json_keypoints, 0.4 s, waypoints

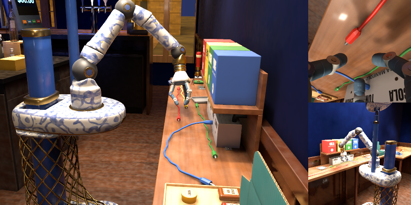R 497 134 88, 17 -40 -90, 96 26 7, 41, tips 0 -29 146, 25 14 146, -25 14 147. Base. Camera 623 -1240 503, -18 94 -29, 98 20 1
{"arm": {"points": [476.6, 181.7, 196.4, 467.7, 126.0, 86.1, 526.6, 141.5, 90.4], "thumb": [0.0, -28.7, 146.2], "index": [24.7, 14.3, 146.5], "middle": [-24.7, 14.1, 146.8]}, "base": [0.0, 0.0, 0.000]}

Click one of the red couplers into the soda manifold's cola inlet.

{"arm": {"points": [480.6, 186.7, 154.2, 463.4, 133.1, 43.9, 524.3, 138.4, 48.8], "thumb": [0.0, -29.4, 146.3], "index": [25.3, 14.0, 146.8], "middle": [-24.5, 14.7, 146.0]}}
